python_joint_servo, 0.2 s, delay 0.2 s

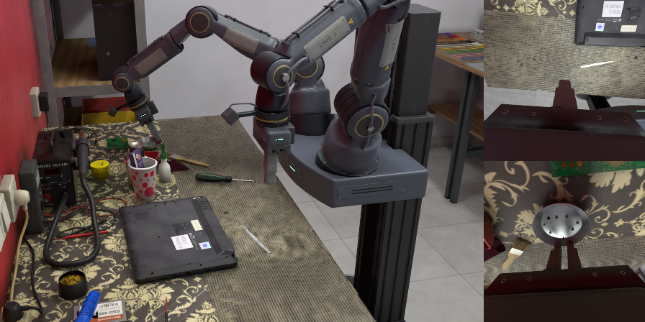R joints 16 62 -12 58 -17 79 -13, 498 -401 36, -42 0 -91, 0 -100 0, 10. L joints -3 3 -26 111 -20 59 -14, 340 383 233, 0 1 -100, 0 -100 -1, 0. Torso joints 499. Base. Camera 653 1405 747, -22 -89 -41, -97 24 1
right.servo_j([0.279, 1.076, -0.205, 1.006, -0.292, 1.371, -0.227])
right.gripper.move(0.010)
left.servo_j([-0.048, 0.054, -0.457, 1.943, -0.354, 1.033, -0.244])
left.gripper.move(0.000)
torso.move(0.499)
base.move(0.000, 0.000, 0.000)

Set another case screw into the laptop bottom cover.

right.servo_j([0.280, 1.083, -0.205, 1.005, -0.292, 1.364, -0.225])
